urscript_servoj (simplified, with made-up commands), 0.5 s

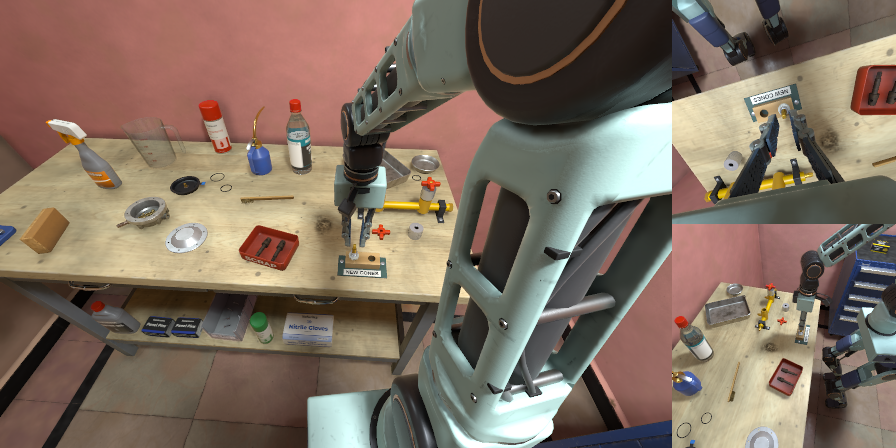R joints -3 8 4 121 -1 50 17, 406 44 104, 0 0 -100, 17 99 0, 21. Torso joints 354. Camera -1 128 591, 68 -6 -73, -9 -100 0
servoj([-0.0534, 0.1466, 0.0662, 2.1136, -0.0105, 0.8797, 0.2937])
rq_move(216)
set_torso([0.354])

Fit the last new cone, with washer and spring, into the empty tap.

servoj([-0.0551, 0.1783, 0.0656, 2.1355, -0.0144, 0.8275, 0.2973])
